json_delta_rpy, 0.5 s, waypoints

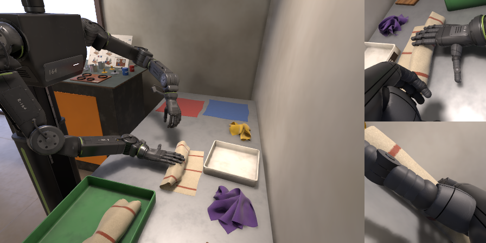R 541 -3 795, 57 0 -82, 82 0 57, 81, tips 102 1 27, 22 120 82, 4 129 86, -15 121 83, -32 105 69. L 478 163 912, -26 0 -97, -69 70 19, 33, tips 13 -16 104, 18 -62 105, 3 -62 105, -11 -62 102, -23 -64 91. Base. Camera 755 -643 1383, -22 85 -48, 97 26 3

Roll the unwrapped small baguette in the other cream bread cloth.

{"right": {"position": {"x": 6.9, "y": -0.6, "z": -2.3}, "rotation": {"roll": 0.1, "pitch": 1.5, "yaw": 0.0}, "thumb": {"thumb_x": -0.4, "thumb_y": -0.7, "thumb_z": -0.2}, "index": {"index_x": -0.3, "index_y": -3.0, "index_z": 3.7}, "middle": {"middle_x": 0.0, "middle_y": -0.7, "middle_z": 0.9}, "ring": {"ring_x": 0.0, "ring_y": -0.8, "ring_z": 0.9}, "little": {"little_x": -0.3, "little_y": -1.8, "little_z": 2.2}}, "left": {"position": {"x": 0.4, "y": 0.1, "z": -0.2}, "thumb": {"thumb_x": 0.0, "thumb_y": -0.1, "thumb_z": 0.0}, "middle": {"middle_x": 0.0, "middle_y": -0.1, "middle_z": 0.0}, "ring": {"ring_x": 0.5, "ring_y": 0.4, "ring_z": -0.5}, "little": {"little_x": 0.1, "little_y": -0.1, "little_z": 0.0}}, "base": {"forward": 0.0, "left": -0.1, "turn_left": 0.0}}
